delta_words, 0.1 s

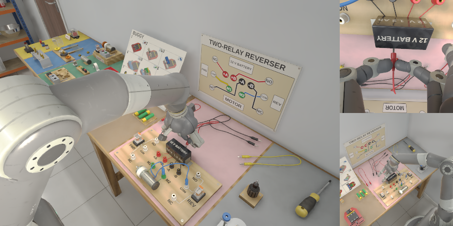R 45 621 554, 19 96 18, -68 0 74, 3, tips 0 -19 158, 30 95 176, 0 7 161, -30 95 176. Base. Camera 1553, -2 66 75, 100 3 0

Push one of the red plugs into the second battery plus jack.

R left 8 up 7 near 8 tipnear 3 tipleft 3 close 3t500505497i500501500m500491494 B500500500
